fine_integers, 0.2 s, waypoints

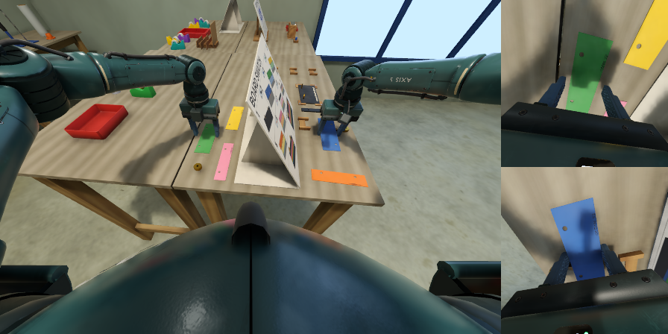R 588 -288 18, 11 -3 -99, 10 100 -2, 59. L 577 160 24, -1 0 -100, -10 -100 0, 68. Base. Head 0 52. Camera 105 0 419, 62 0 -78, 0 -100 0
58809,-28810,1772,1435,30289,-333,5905,57700,15962,2372,-31343,1506,107,6789,0,0,0,17,8995

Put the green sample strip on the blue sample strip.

58793,-28805,1788,1433,30290,-321,5100,57727,15974,1230,-31341,1503,86,6789,-10,-11,0,20,8991
